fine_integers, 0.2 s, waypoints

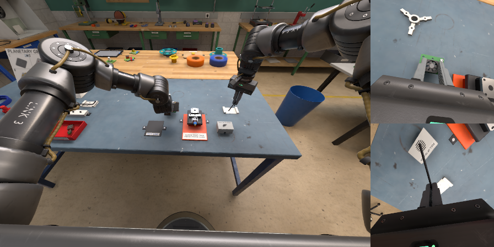R 645 -243 131, 0 0 -100, 58 82 0, 3. L 680 102 52, 72 -1 -70, -1 -100 0, 29. Base. Head 1 48. Camera 130 2 522, 67 2 -74, 3 -100 0
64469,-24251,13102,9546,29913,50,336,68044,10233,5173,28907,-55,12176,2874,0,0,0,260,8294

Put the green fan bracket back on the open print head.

64443,-24273,13120,9545,29910,56,0,66513,7767,9225,28907,-81,12180,0,2,0,1,262,8289
